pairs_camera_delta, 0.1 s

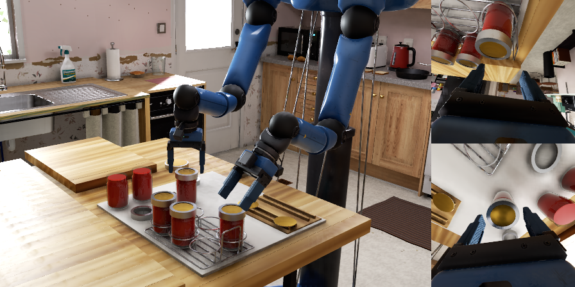R -89 76 1563, -1 95 30, -100 -1 0, 83. L 46 136 1265, -57 81 -15, 56 26 -79, 77. Base. Camera 669, 1 -95 -30

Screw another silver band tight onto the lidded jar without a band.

R: position x=+0 y=-5 z=-2 rotation rx=+0.3 ry=-22.6 rz=-7.1 | L: position x=+8 y=-12 z=+41 rotation rx=-0.3 ry=+5.2 rz=+2.1 | base forward=+0 left=+0 turn_left=+0.0
